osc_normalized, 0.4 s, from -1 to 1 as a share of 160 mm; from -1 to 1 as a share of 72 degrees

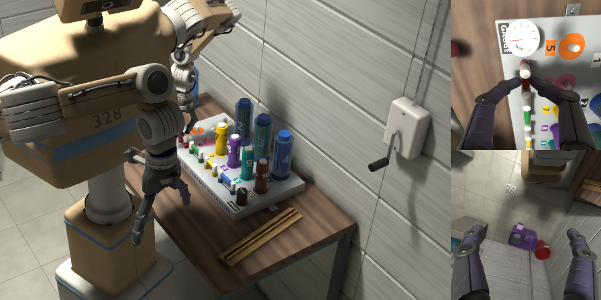R 367 -180 505, 0 0 -100, 0 100 0, 126, tips 0 -74 146, 0 74 147. L -158 503 88, 0 1 -100, 32 95 1, 12, tips 0 14 146, 0 -14 146. Base. Camera 1010 -875 1410, -46 64 -61, 79 61 4

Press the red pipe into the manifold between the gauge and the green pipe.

[0.000, 0.000, 0.000, 0.000, 0.000, 0.000, -1.00, 0.000, 0.000, 0.000, 0.000, 0.000, 0.000, 0.006, -0.001, 0.040, 0.000, 0.000, 0.000, 0.73, 0.000, 0.006, 0.000, 0.000, 0.000, 0.000, 0.000, 0.000, 0.000]
